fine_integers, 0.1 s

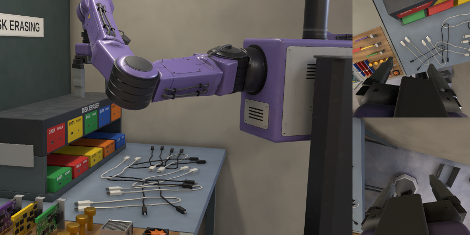R 407 -306 1093, 17 -3 -98, -17 -99 0, 94. L 258 520 1162, 0 0 -100, 48 -88 0, 94. Base. Camera -939 810 1292, 91 -39 -16, -39 -92 2
40703,-30631,109271,31059,-2674,2704,9400,25815,52002,116188,30439,7705,47,9400,0,0,0

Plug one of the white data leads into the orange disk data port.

40887,-30592,109137,31047,-2677,2673,9400,25992,52029,116054,30413,7832,-9,9400,-97,-2,506
